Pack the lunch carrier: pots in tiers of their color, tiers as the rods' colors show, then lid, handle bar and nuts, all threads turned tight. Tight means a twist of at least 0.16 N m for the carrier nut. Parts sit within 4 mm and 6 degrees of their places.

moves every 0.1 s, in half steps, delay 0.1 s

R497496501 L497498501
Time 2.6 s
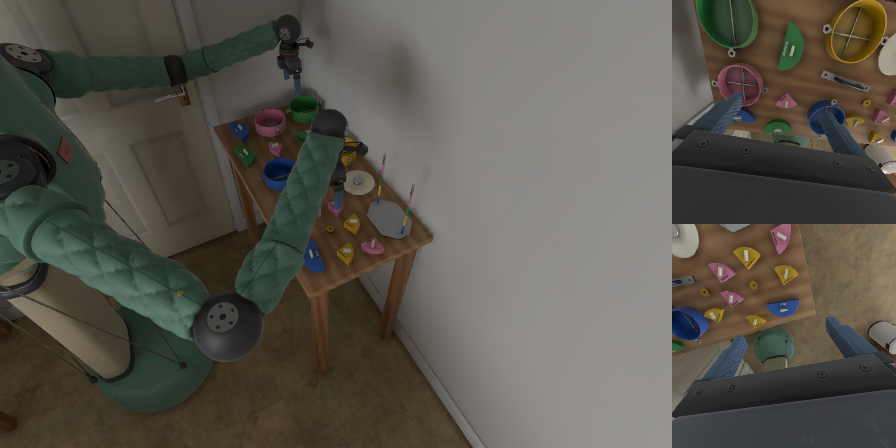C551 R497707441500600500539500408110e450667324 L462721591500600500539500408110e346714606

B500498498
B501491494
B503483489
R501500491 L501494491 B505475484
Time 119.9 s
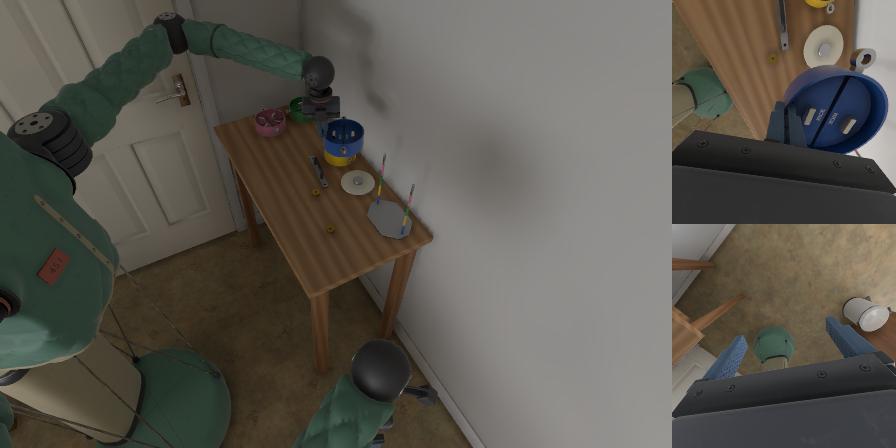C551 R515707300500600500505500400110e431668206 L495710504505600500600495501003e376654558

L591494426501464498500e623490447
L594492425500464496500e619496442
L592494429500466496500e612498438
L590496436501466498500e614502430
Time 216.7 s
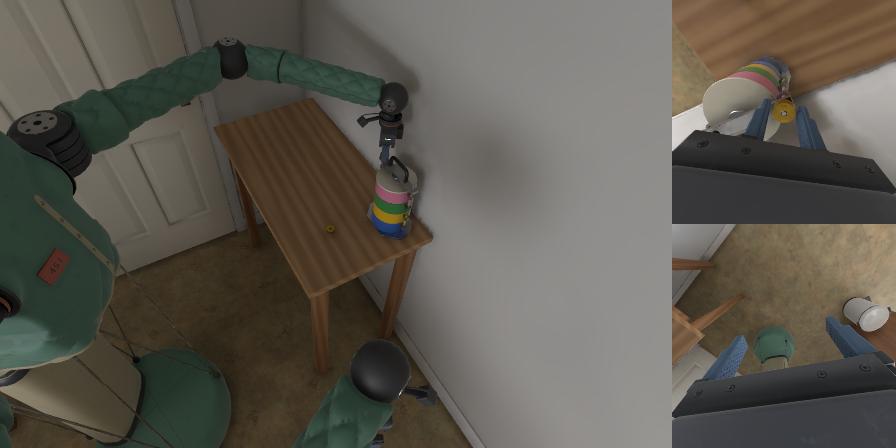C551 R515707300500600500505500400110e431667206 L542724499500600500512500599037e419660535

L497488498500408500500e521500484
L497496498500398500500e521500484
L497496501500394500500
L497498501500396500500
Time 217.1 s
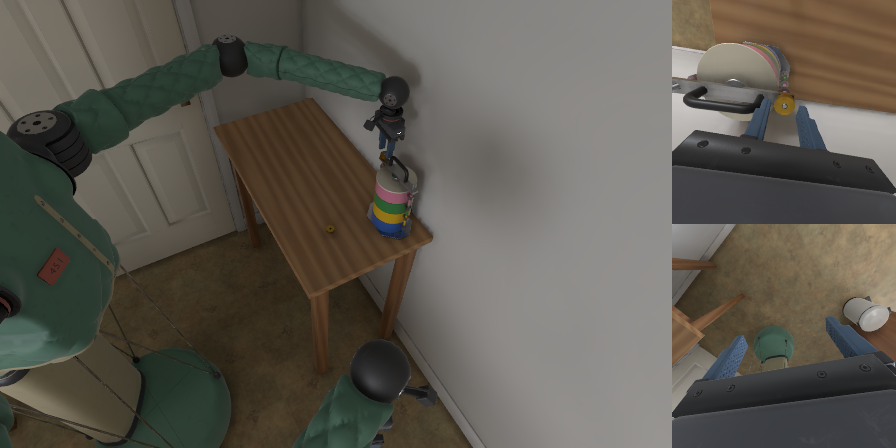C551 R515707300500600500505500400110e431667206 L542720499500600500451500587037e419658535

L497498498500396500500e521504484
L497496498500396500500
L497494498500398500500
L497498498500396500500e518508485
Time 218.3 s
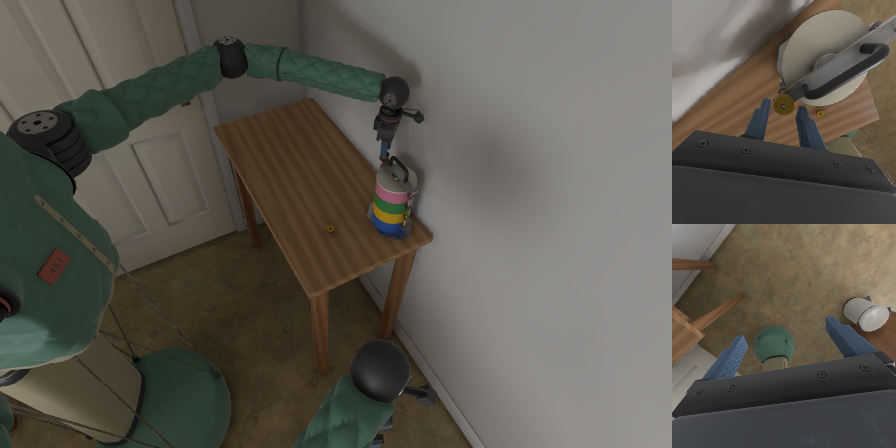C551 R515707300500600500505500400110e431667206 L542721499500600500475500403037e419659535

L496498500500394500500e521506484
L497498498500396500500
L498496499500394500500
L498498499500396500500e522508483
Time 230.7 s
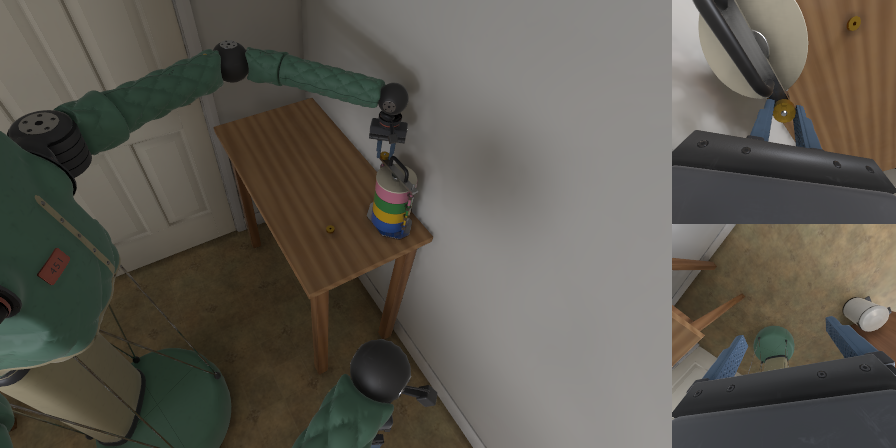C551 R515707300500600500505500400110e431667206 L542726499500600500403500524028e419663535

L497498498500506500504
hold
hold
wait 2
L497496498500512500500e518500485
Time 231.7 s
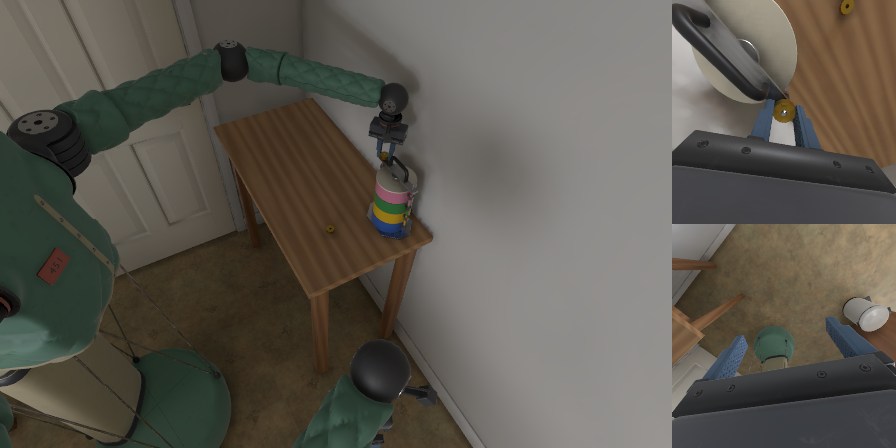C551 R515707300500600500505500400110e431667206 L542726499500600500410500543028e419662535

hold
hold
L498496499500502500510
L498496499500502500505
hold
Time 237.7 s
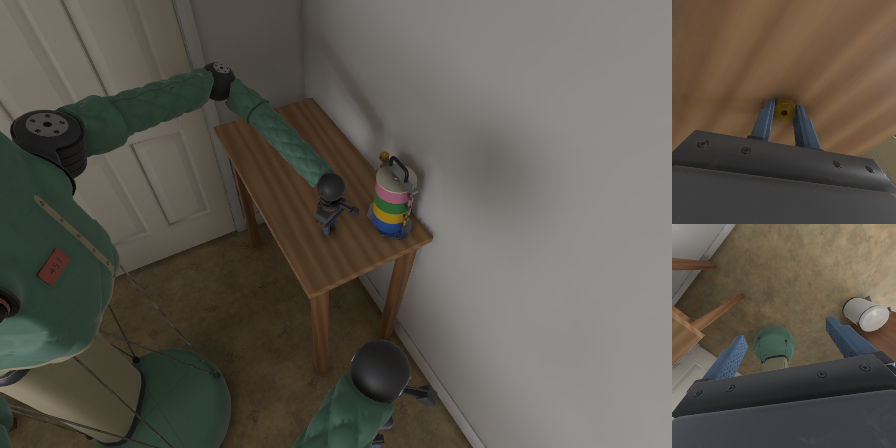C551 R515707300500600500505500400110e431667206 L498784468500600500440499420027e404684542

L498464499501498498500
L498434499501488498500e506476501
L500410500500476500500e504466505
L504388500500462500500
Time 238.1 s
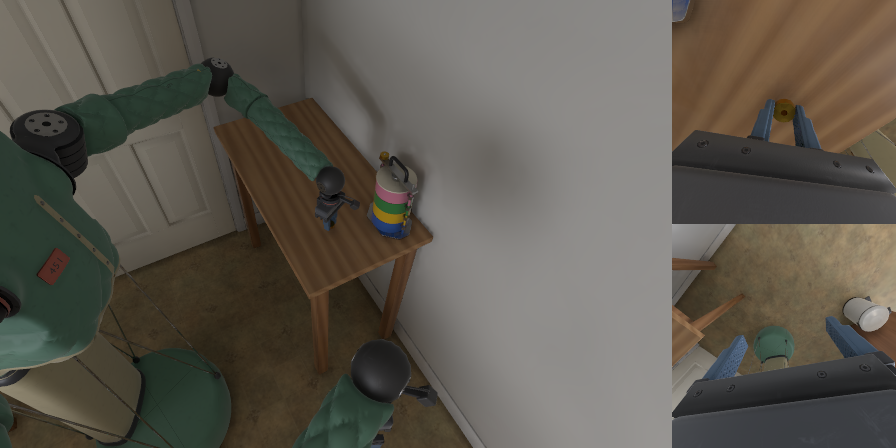C551 R515707300500600500505500400110e431667206 L498774468501600500445500417027e403681543

L505380499500448500500
L510376499499442502500
L517376498499440502500e520466493
L523382497500440500500e528466488
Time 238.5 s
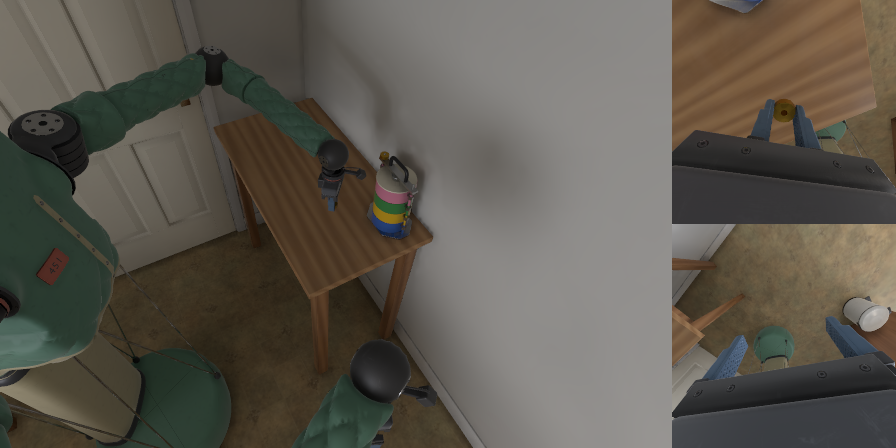C551 R515706300500600500505500400110e431667206 L501748468500600500481500402027e401673546

L533378496500440500500e535464483
L541386496500440500500
L555392497500440500500
L572410495500442500500
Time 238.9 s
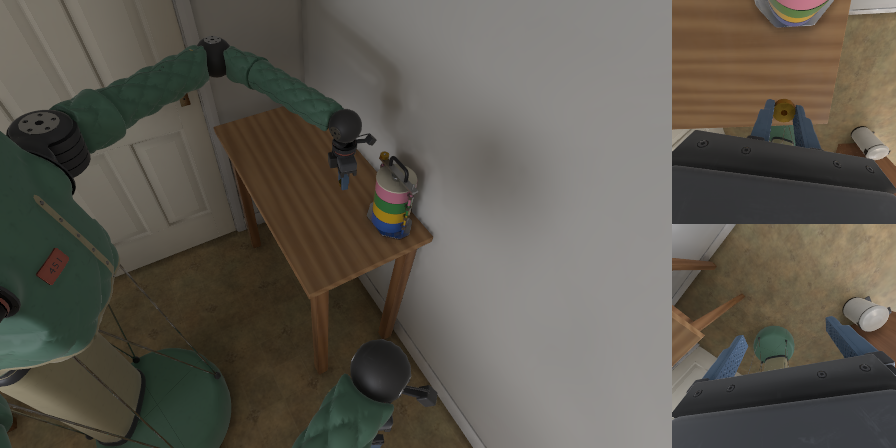C551 R515707300500600500505500400110e431667206 L509723468501600500527500404027e406665544

L592424493500440500500
L606452492500440500500e592484433
L611478492501442498500e590492428
L615490493501442498500e594500418
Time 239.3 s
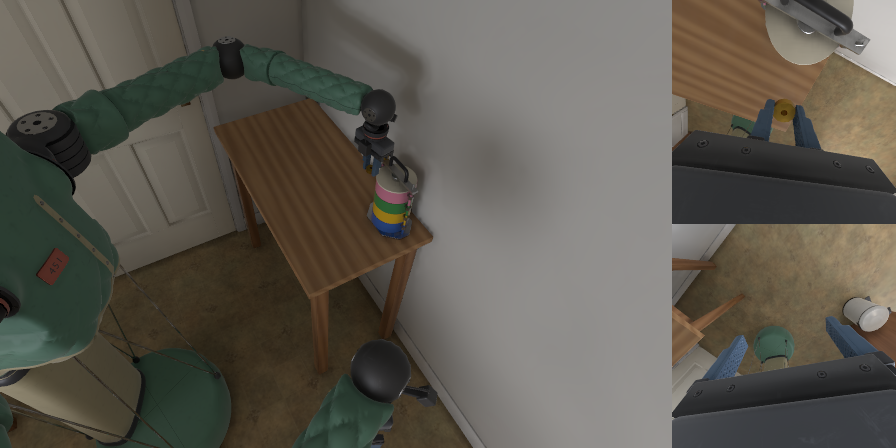C551 R515707300500600500505500400110e431667206 L530710466500600499566500425027e420660535

L615496493501442498500e593504411
L601498494501452498500e582504414
L581498496501466498500e568504422
Re512512511 L552498498501484498500
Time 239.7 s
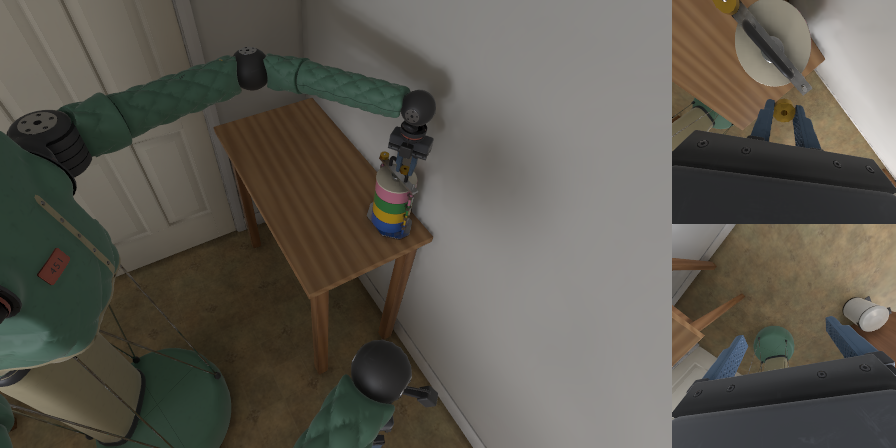C551 R516707300500600500505500400110e431666206 L554709464499600499590500457027e436659519

L531500499501494498500
L512498503
hold
hold
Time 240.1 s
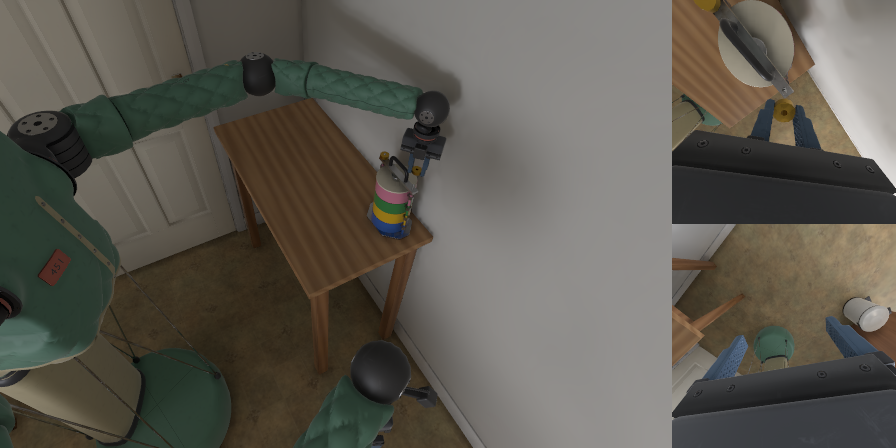C551 R515707299500600500505500400110e431667205 L561709464500600500592500462027e442659512

hold
hold
hold
L497498501
L496498502
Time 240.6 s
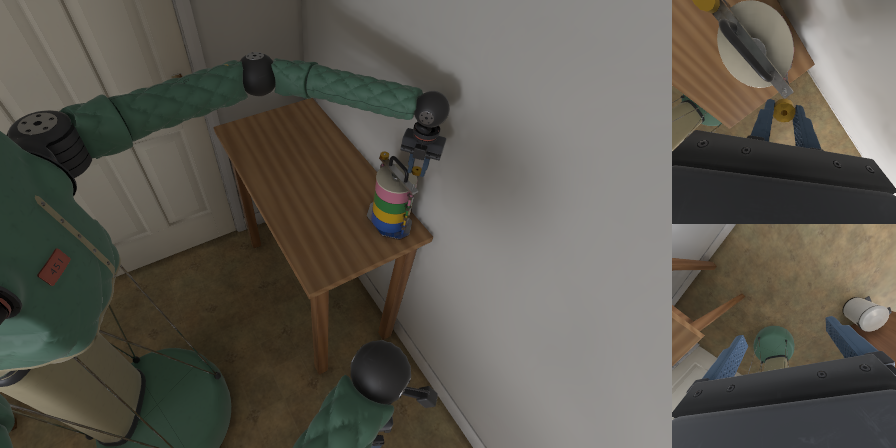C551 R515707299500600500505500400110e431667205 L561709464500600500592500461027e442659512

L496498502
hold
hold
L498508499
L500524500501500498500
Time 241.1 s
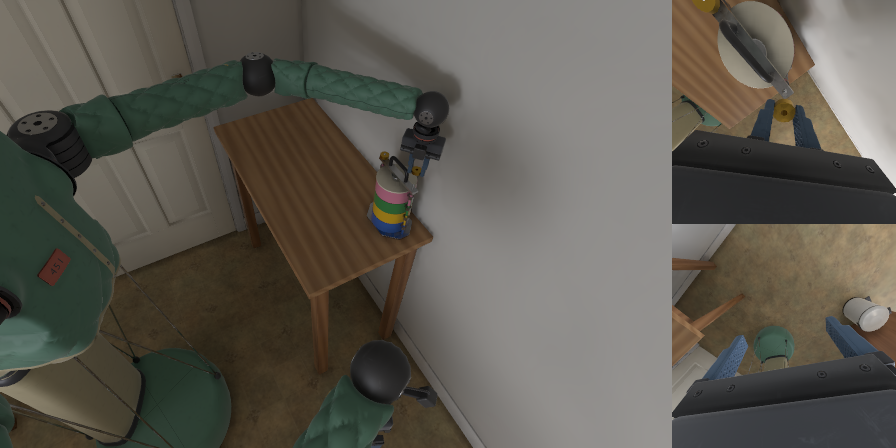C551 R515707300500600500505500400110e431667205 L561710464500600500592500461027e442659513

L499538502e517520478
L497542501e517520478
L497536501500502500500
L497526501
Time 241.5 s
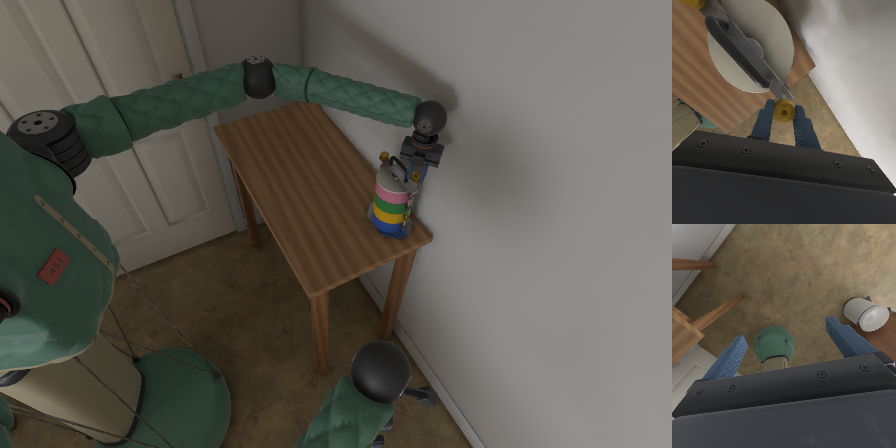C551 R515707300500600500505500400110e431667205 L561717464500600500592500461027e442662512

L497512501
L496506500
L496502500
L497500501
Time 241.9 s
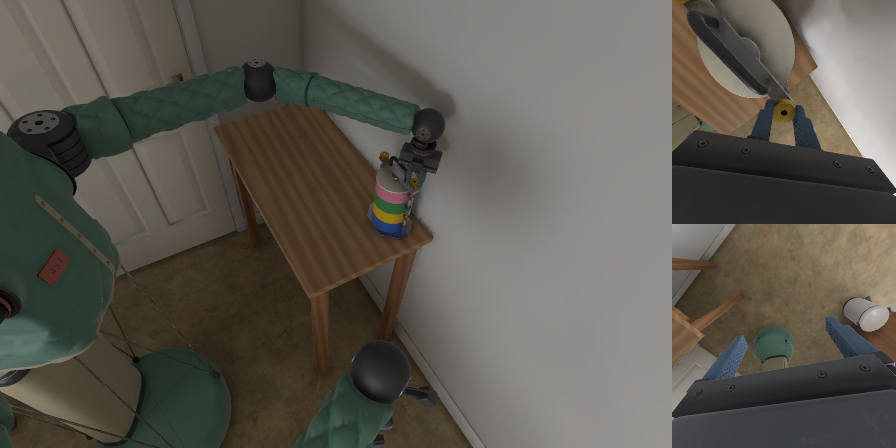C551 R515707300500600500505500400110e431667205 L561722464500600500592500461027e442664512

hold
hold
L497504501500512500504
L496512502500532500500
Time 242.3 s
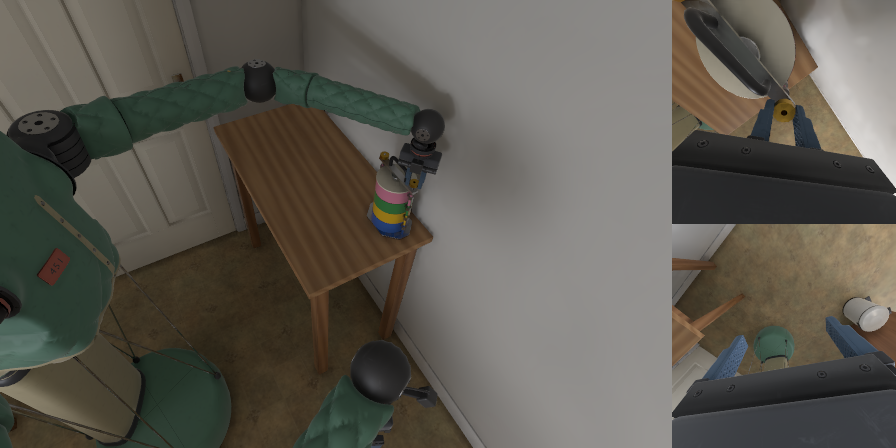C551 R515707300500600500505500400110e431667205 L561722464500600500592500461027e442664512

L496510502500564500500
L497502501500592500500e517502478
L497500501500602500500
L497500501500604500500
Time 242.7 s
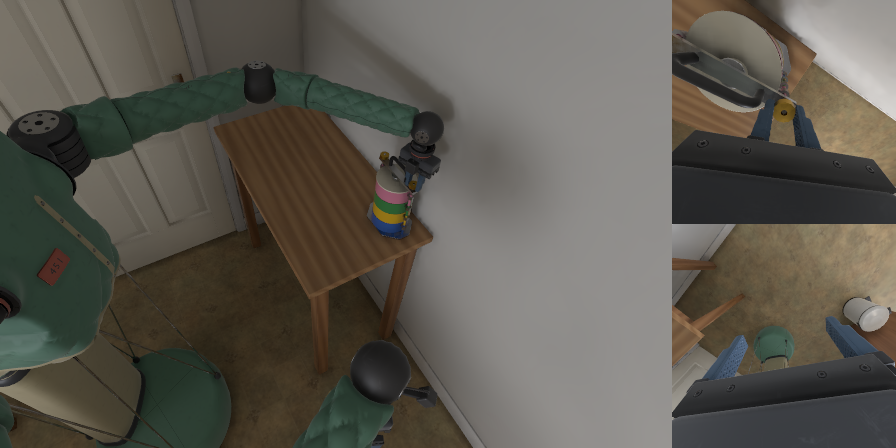C551 R515707300500600500505500400110e431667205 L561724464500600500565500424027e442665512

L497498501500608500500e514504480
L497498501500606500500
L497498501500608500500
L497498501501606498500e519500479
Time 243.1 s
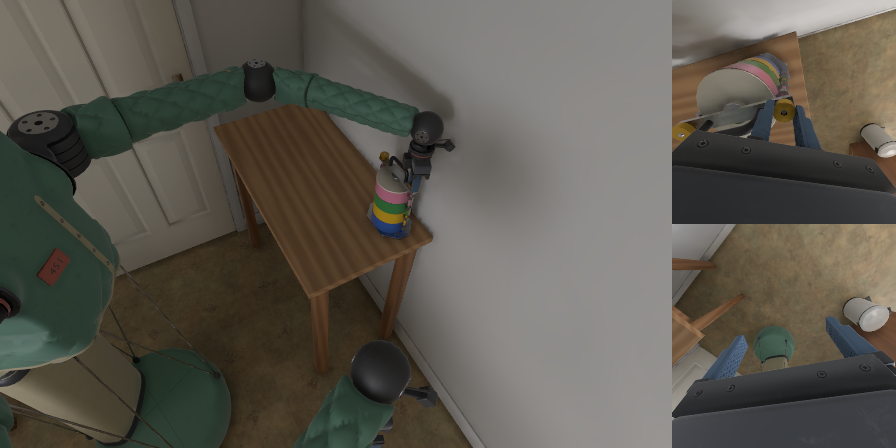C551 R515707300500600500505500400110e431667206 L561724464500600500491500400027e442664512

L497498501501608498500
L497498501502606501500
L497498501502608501500e518504476
L498498499501606498500
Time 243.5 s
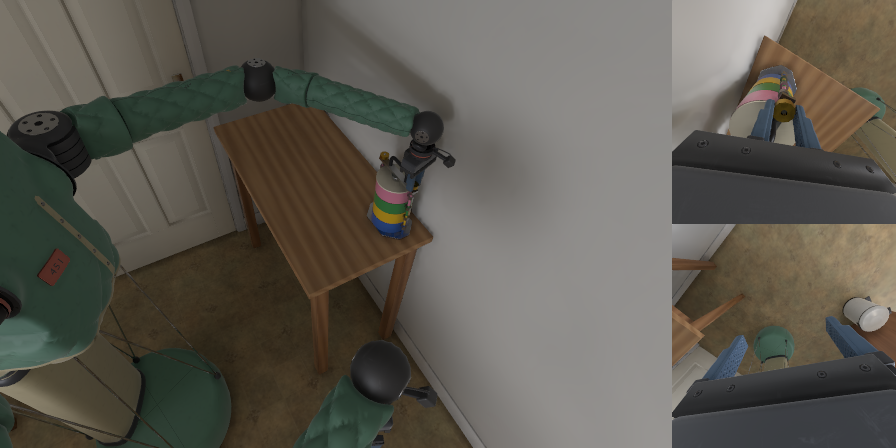C551 R515707300500600500505500400110e431667206 L561724464500600500421500438028e442664512

L498498499501606498500
L497498501500608500500e517502478
L498498499500606500500
L498498499501606498500
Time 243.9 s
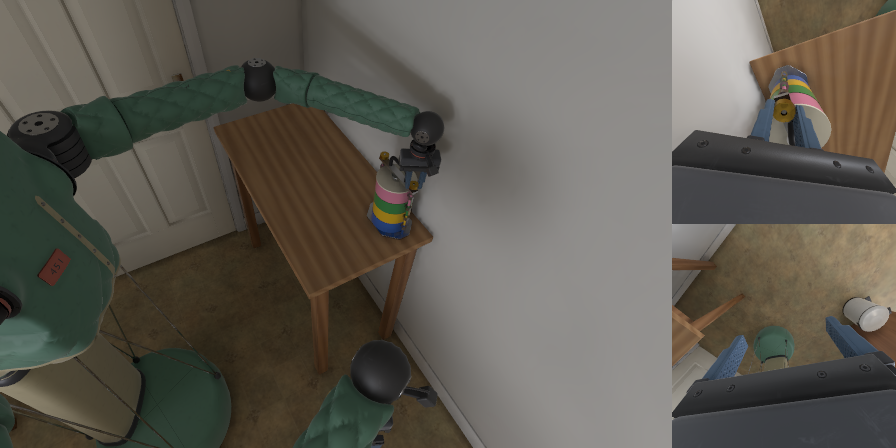C551 R515707300500600500505500400110e431667206 L561724464500600500401500514027e442663512

L498498499500604500500e515506478
L497498501500608500500
L497498501500608500500
L497498501500608500500e517504478
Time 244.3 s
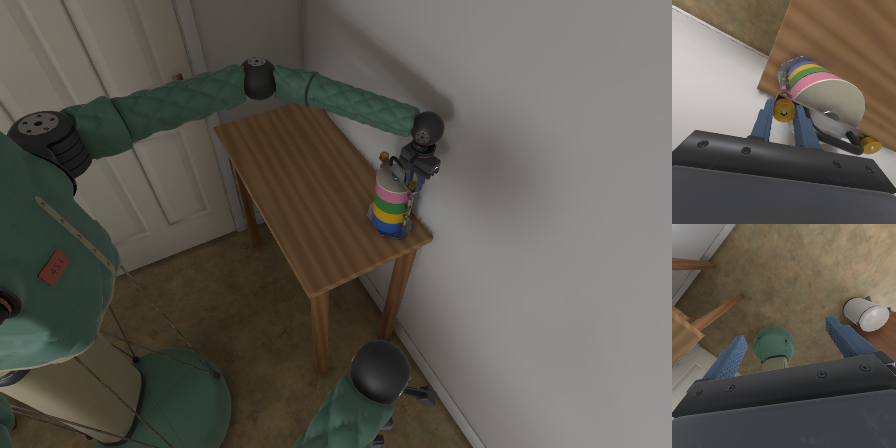C551 R515707300500600500505500400110e431668206 L561725464500600500441500581027e442663512

L496498500500606500500
L496500500500600500510
L497500501500560500500
L497500501500520500500
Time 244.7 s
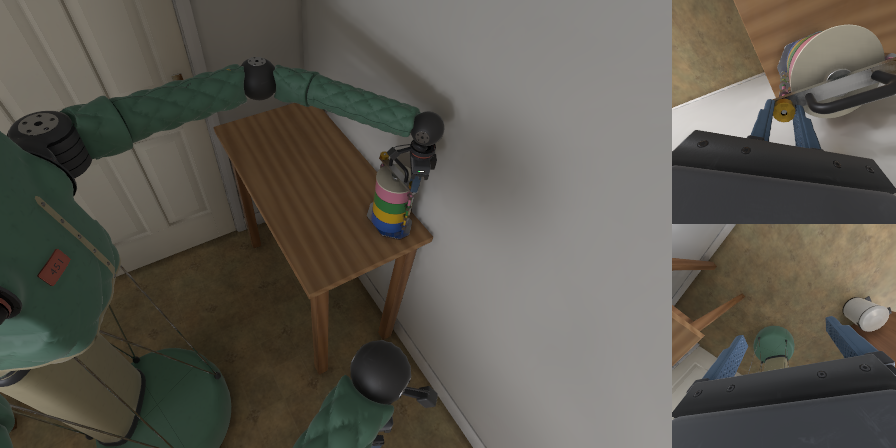C551 R515707300500600500505500400110e431667206 L561725464500600500517500599027e442663512

L497496501
hold
hold
hold
hold
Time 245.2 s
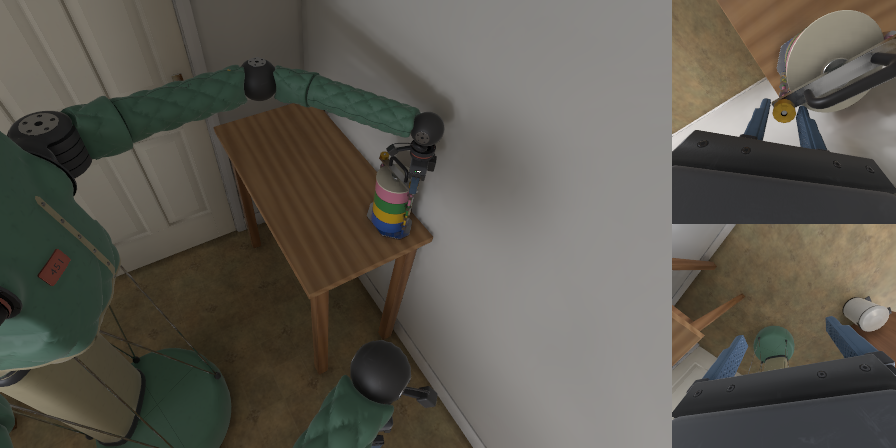C551 R515707300500600500505500400110e431667205 L561725464500600500526500597037e442663512

L497478501500484500500e517494478
L497462501500464500500e514486480
L496468500501434498500e519494479
L496490500500408500500e517504478
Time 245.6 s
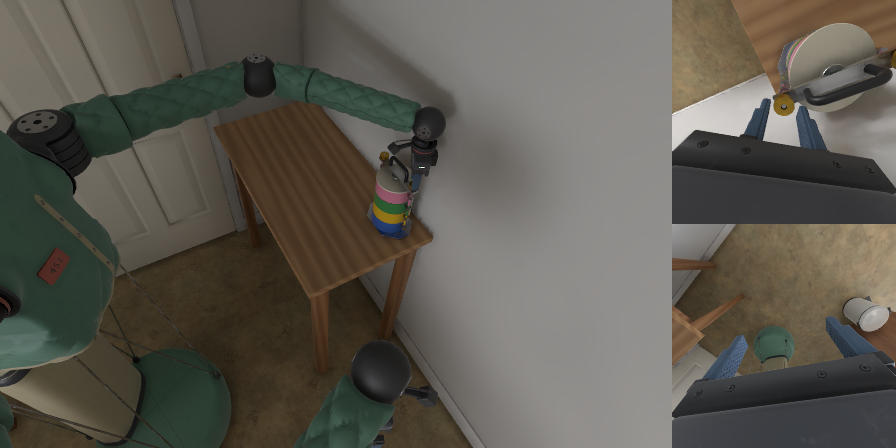C551 R515707300500600500505500400110e431667205 L561720464500600500507500600037e442660512

L497496501498396499500
L499494502498398499500
L497500501500396500500e515510478
L497498501500394500500
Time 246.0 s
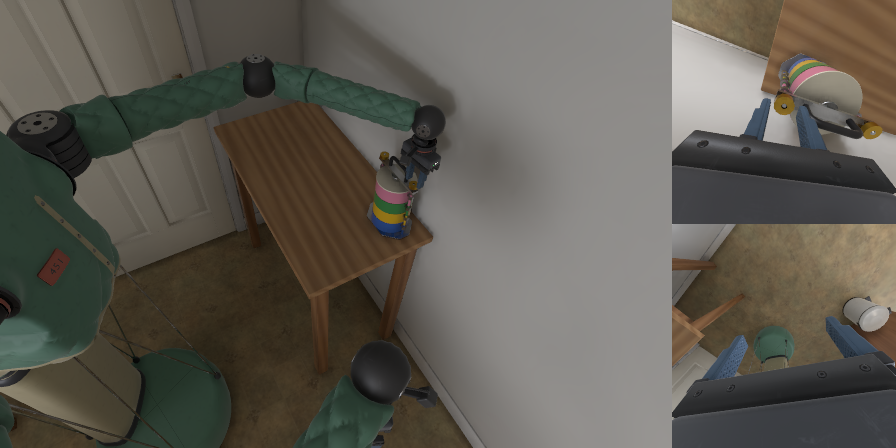C551 R515707299500600500505500400110e431667205 L561720464500600500434500575037e442661513

L497496501500398500500
L497496501500394500500e518510476
L497496501500396500500
L497496501500394500500e515504478
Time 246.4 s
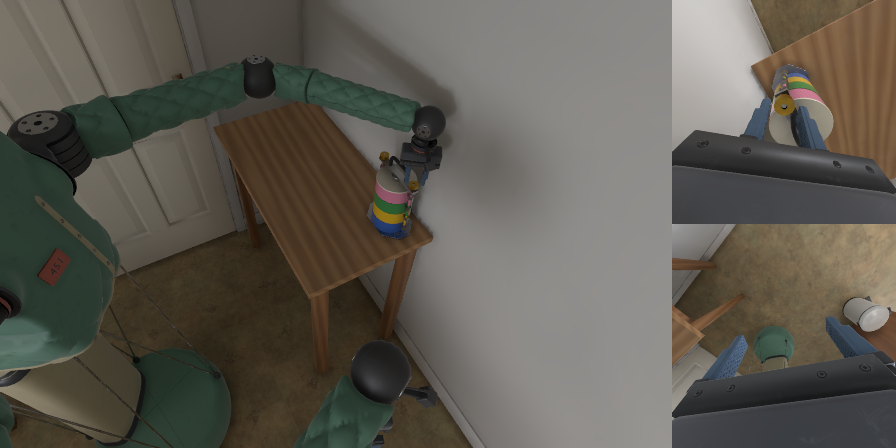C551 R515707300500600500505500400110e431667205 L561720464500600500400500506037e442661512

L496498500498394499500
L497496501498398499500
L496498502500396500500e515508478
L497498501500394500500
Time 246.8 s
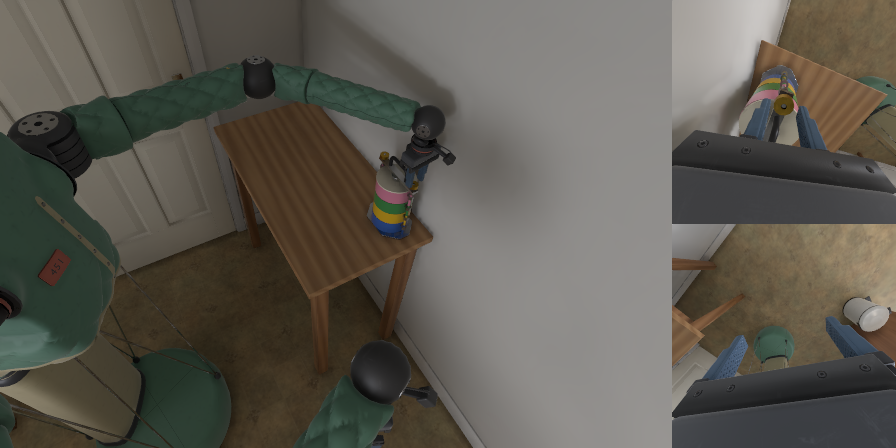C551 R515707300500600500505500400110e431667205 L561720464501600500426501433037e442662513

L497498501500396500500
L496500500500396500500e515510478
L497496501498396499500
L497494501498398499500e516504479
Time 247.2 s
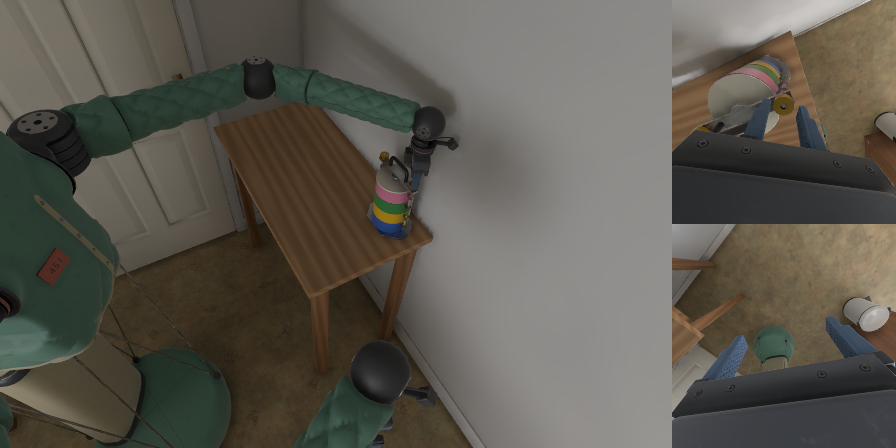C551 R515707300500600500505500400110e431667205 L561720464500600501496501400037e442662512

L496498502500396500500
L497496501500396500500
L497496501498396499500e517512478
L497498501498396499500
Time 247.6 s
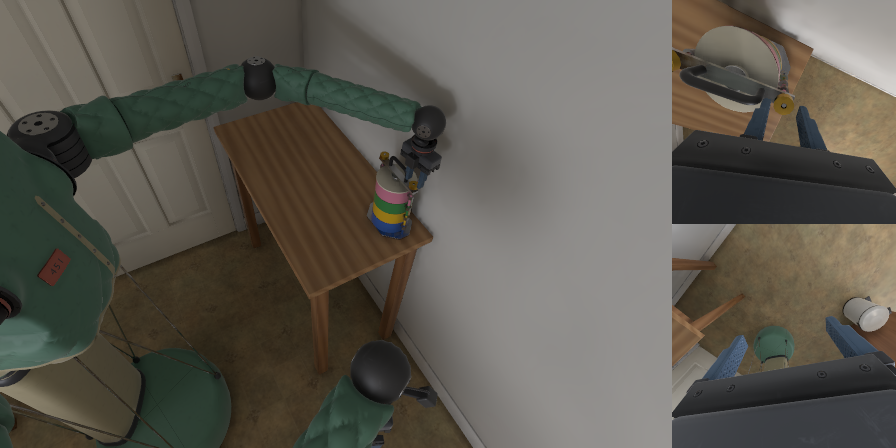C551 R515707300500600500505500400110e431667205 L561720464500600501569500427037e442662512

L497496501498396499500e516506479
L497498501500396500500
L497494501500394500500
L496498500500396500500e515512478
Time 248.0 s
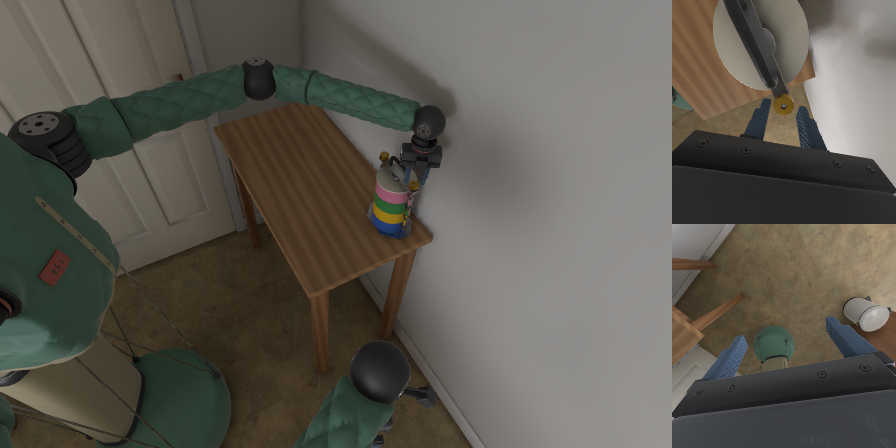C551 R515707300500600500505500400110e431668205 L561720464500600500600500498037e442663512

L497498501500396500500
L497500501501400498500e517506478
L497518501501422498500
L497528501498450499500
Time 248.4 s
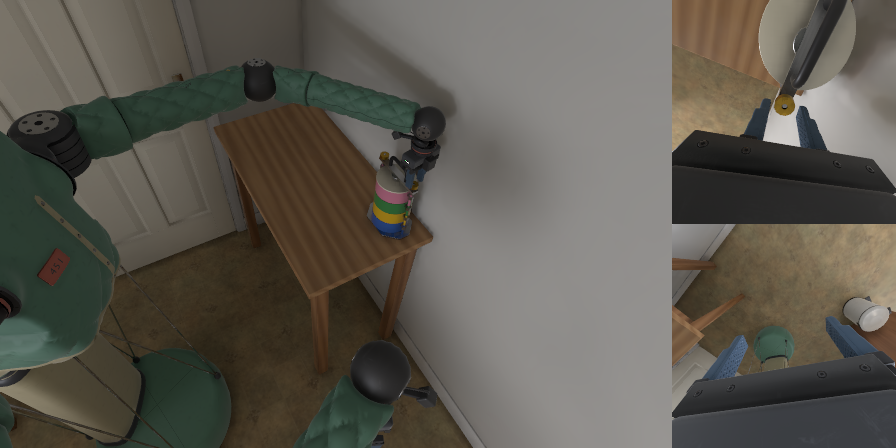C551 R515707300500600500505500400110e431667205 L561721464500600501574499567037e442664512

L497522501498478499500
L496508502500494500500
hold
L497496501500500500484
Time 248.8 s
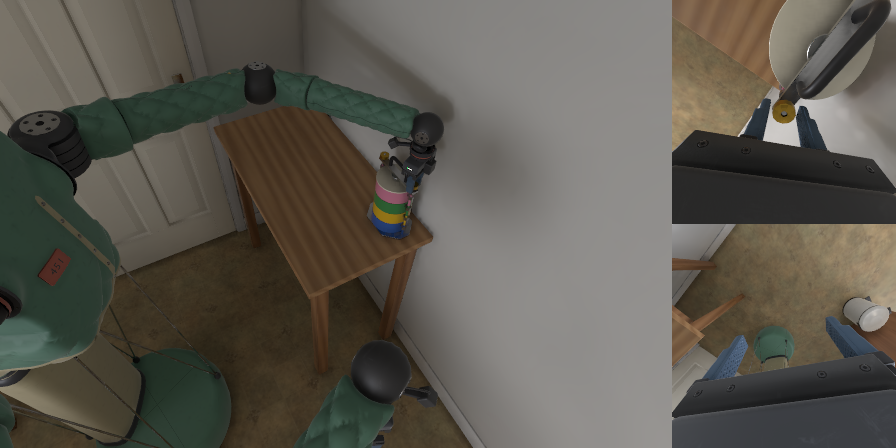C551 R515707300500600500505500400110e431667205 L561725464500600500563500578037e442666512

L497496501
hold
hold
hold
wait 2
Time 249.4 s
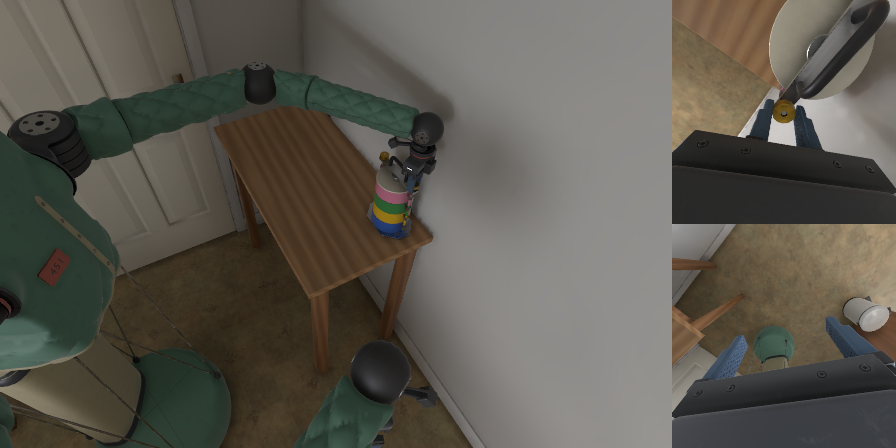C551 R515707300500600500505500400110e431667205 L561725464500600500562500578029e442666512

hold
hold
L496494500
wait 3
L496494500500544500500
L496496500500588500500e517502478
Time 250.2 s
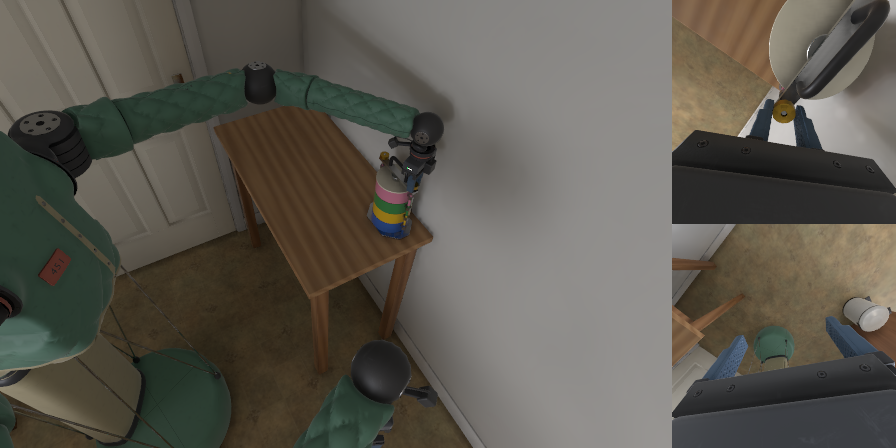C551 R515707300500600500505500400110e431667205 L561725464500600500562500578029e442666512

L496496500500602500500
L496496500500602500500
L496496500500604500500e517500478
L496496500500604500500
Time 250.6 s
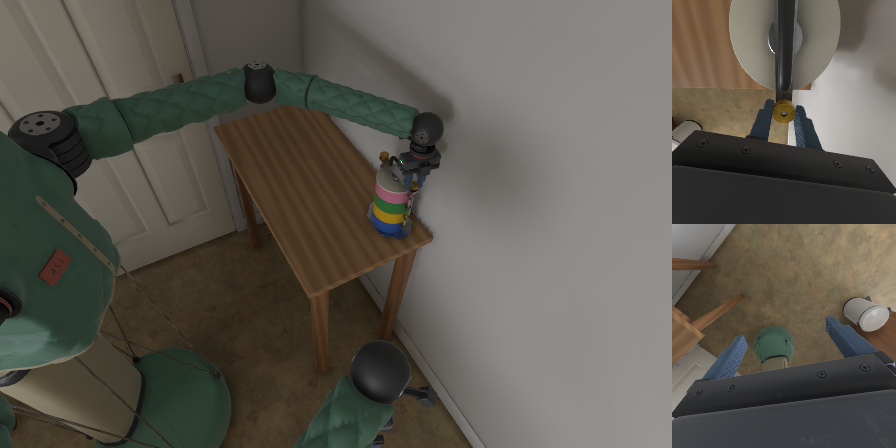C551 R515707300500600500505500400110e431667205 L561725464500600500598500519029e442666512

L496496500502602501500
L496496500502604501500e516504477
L496496500500604500500
L495496501500602500500
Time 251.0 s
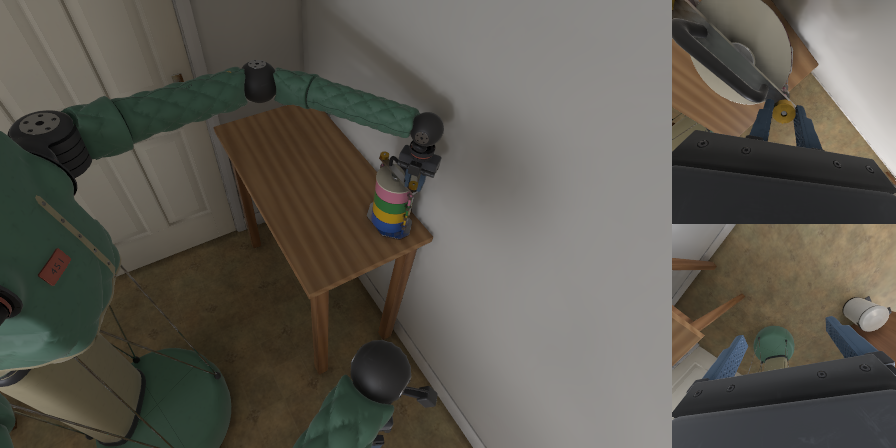C551 R515707300500600500505500400110e431667205 L561725464500600500583500444029e442664512

L495496501500604500500e520502477
L496496502502604501500
L496496502502602501500
L496496502500606500500e521504475
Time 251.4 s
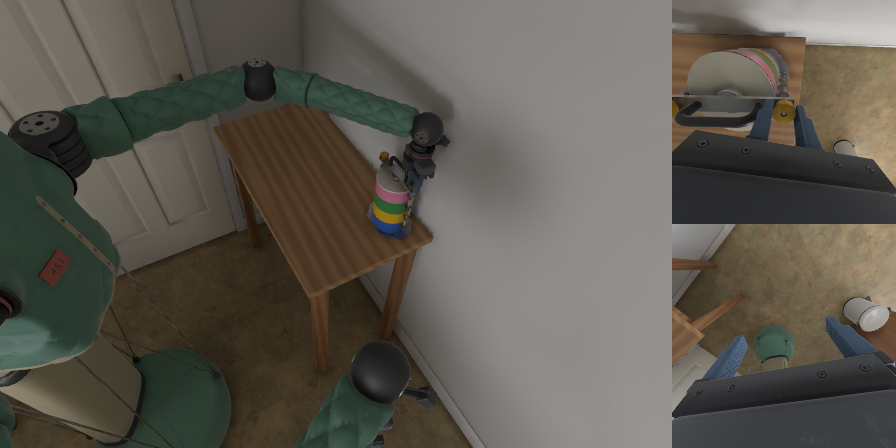C551 R515707299500600500505500400110e431667205 L561725464501600500520500402029e442664513

L496496502500606500500
L496496502502604501500
L496496502502604501500e516504477
L497496501500604500500
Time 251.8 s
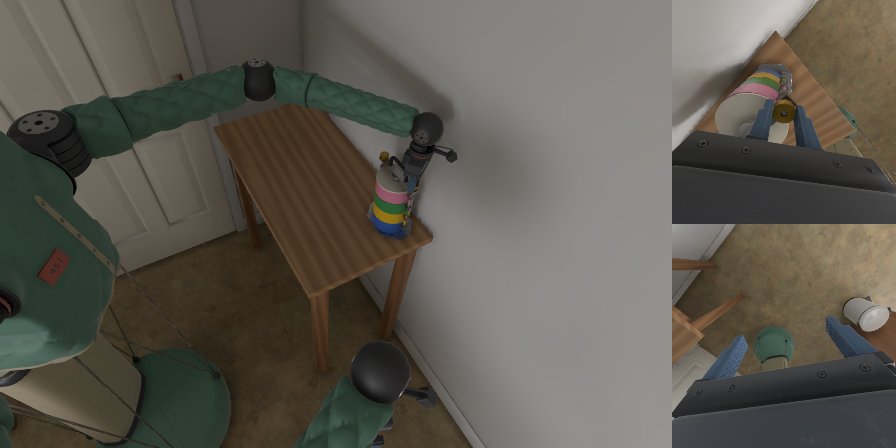C551 R515707299500600500505500400110e431667205 L561725464500600500444500417029e442664512

L496496502500604500500
L496496502501604498500e516504479
L496496502501604498500
L497496501503604499500
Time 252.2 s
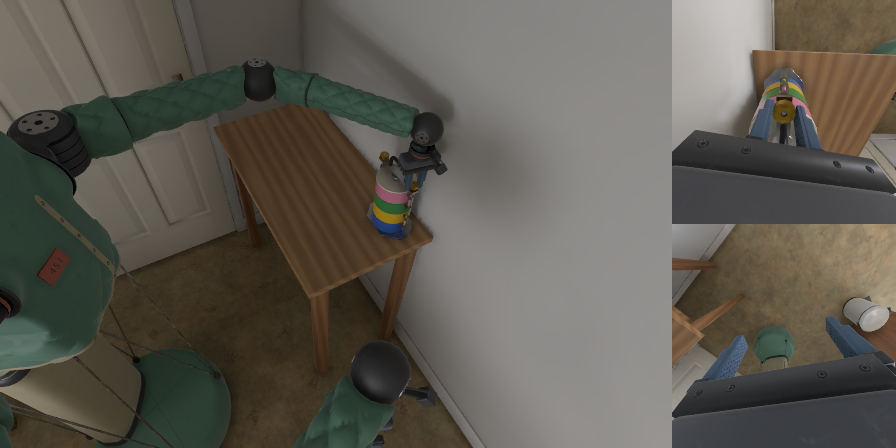C551 R515707299500600500505500400110e431667205 L561725464500600500402500480029e442663512

L497496501503602499500e518504476
L497496501500604500500
L497496501500604500500e517502478
L497496501500604500500
